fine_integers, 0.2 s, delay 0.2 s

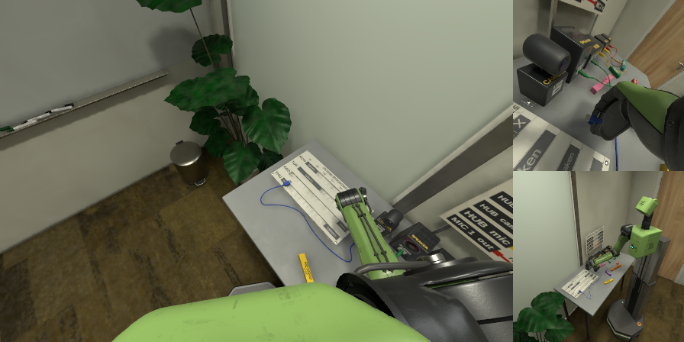R 275 -410 44, 2 -5 -100, -87 -50 1, 12, tips 16 33 124, 23 60 125, 7 60 125, -10 43 56. Base. Head -9 57. Camera 120 -10 845, 53 -8 -84, -15 -99 0
27546,-41007,4396,26867,-15604,646,1176,1554,3315,12377,2331,6017,12495,687,5966,12502,-994,4287,5558,0,0,0,-1495,9998

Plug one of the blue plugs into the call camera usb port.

27024,-41416,4589,26569,-15736,612,0,1843,5328,11663,2173,5019,12129,605,5074,12109,-991,4249,5580,3,0,10,-1475,10000
